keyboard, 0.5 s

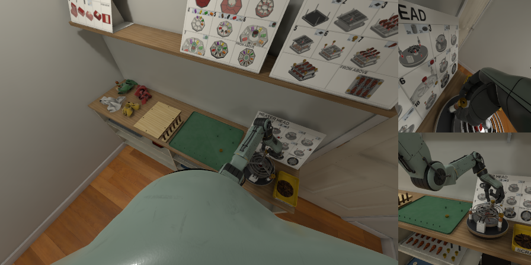R 454 796 392, 0 100 -1, 87 0 -49, 30, tips 19 31 149, 32 80 150, 8 81 149, -14 49 73. Base. Camera 1807, 0 83 56, 100 0 0

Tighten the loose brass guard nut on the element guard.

> a1 q39 thumb 1 1 -1 index -1 1 0 middle 0 -1 0 ring 0 0 3
